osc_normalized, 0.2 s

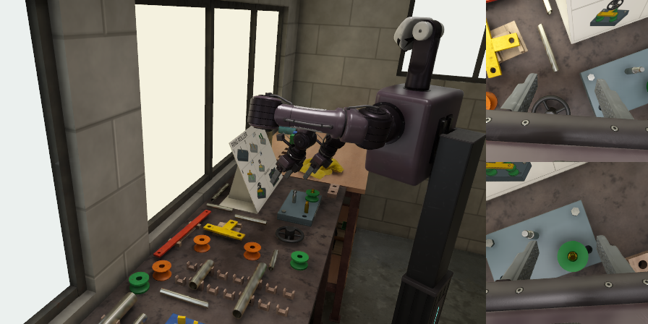R 482 -118 157, 46 7 -89, 17 -99 1, 76. L 451 134 219, 45 1 -89, 1 -100 -1, 76. Base. Camera -395 1213 822, 65 -66 -37, -70 -71 4

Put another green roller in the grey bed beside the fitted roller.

[0.051, 0.300, -0.029, -0.005, 0.002, 0.172, -0.39, -0.086, 0.297, 0.020, 0.003, -0.002, 0.182, -0.38, 0.000, 0.000, 0.000]
